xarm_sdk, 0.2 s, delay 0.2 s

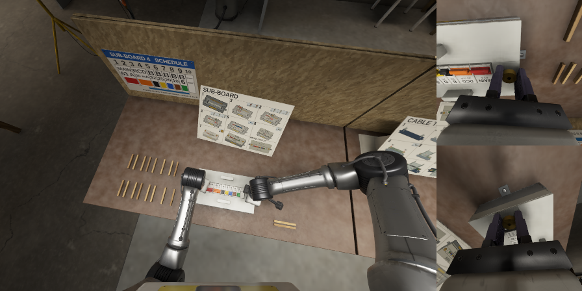R 289 -153 90, -1 0 -100, -94 35 1, 23. L 330 86 90, 0 -1 -100, 40 92 0, 25. Base. Head 0 69. Camera 216 0 891, 36 0 -93, 0 -100 0
right.set_servo_cartesian([289.2, -153.1, 90.1, 179.6, -0.4, -110.3])
right.set_gripper_position(212)
left.set_servo_cartesian([330.3, 85.6, 90.4, -179.7, 0.2, 156.4])
left.set_gripper_position(226)
base.move(0.0, 0.0, 0.0)
head.move(0.0, 68.9)

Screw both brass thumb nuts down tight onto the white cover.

right.set_servo_cartesian([289.6, -150.9, 90.1, 179.9, -0.3, -151.0])
right.set_gripper_position(140)
left.set_servo_cartesian([333.2, 88.6, 90.3, -180.5, 0.3, 115.6])
left.set_gripper_position(151)
